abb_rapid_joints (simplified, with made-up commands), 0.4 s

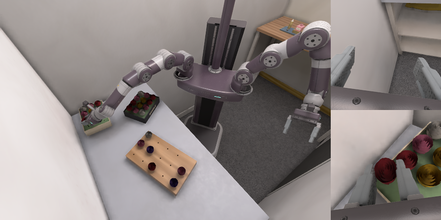R joints 28 63 18 42 -72 41 -79, 588 -625 114, 18 -80 -58, -98 -22 -1, 33. L joints 77 30 -4 130 77 50 3, 304 483 176, 75 -8 -65, -40 -85 -35, 94. Torso joints 671. Base. Camera 929 93 904, -57 -29 -77, -39 92 -5
T_ROB_R: MoveAbsJ [28.0,62.7,17.7,42.2,-72.3,40.5,-78.6], v10, fine, tool0;
T_ROB_R: g_MoveTo 33.1;
T_ROB_L: MoveAbsJ [76.6,30.4,-3.8,130.2,77.4,50.2,2.7], v10, fine, tool0;
T_ROB_L: g_MoveTo 94.0;
Set_torso [671.0];
Set_base [0.0,0.0,0.0];

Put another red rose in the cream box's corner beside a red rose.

T_ROB_R: MoveAbsJ [28.0,64.0,18.0,41.3,-73.3,40.2,-77.3], v30, fine, tool0;
T_ROB_R: g_MoveTo 31.4;
